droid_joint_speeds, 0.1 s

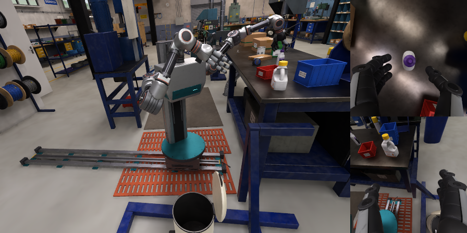R joints 87 25 -34 122 87 -89 122, 507 -18 1115, 35 75 -56, 89 -45 -4, 126, tips 0 -75 145, 23 74 147, 0 74 147, -23 74 147. L joints 27 124 -28 56 -82 89 -54, 259 880 1041, 4 42 -91, 100 -10 0, 75, tips 0 47 145, 23 -45 147, 0 -45 147, -23 -45 147. Torso joints 445. Base. Camera 1183 -663 1327, -78 40 -49, 49 87 -8

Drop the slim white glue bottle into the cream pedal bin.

[-0.01, 0.01, 0.01, 0.01, 0.01, 0.00, 0.00, 0.00, 0.000, 0.000, 0.000, 0.000, 0.000, 0.000, 0.000, 0.000, 0.000, 0.000, 0.000, 0.000, 0.19, -0.13, -0.30, 0.19, -0.13, -0.22, 0.21, 0.45, 0.000, -0.014, 0.001, 0.000, 0.000, 0.000, 0.000, 0.000, 0.000, 0.000, 0.000, 0.000, 0.000, 0.000, 0.000, 0.00]
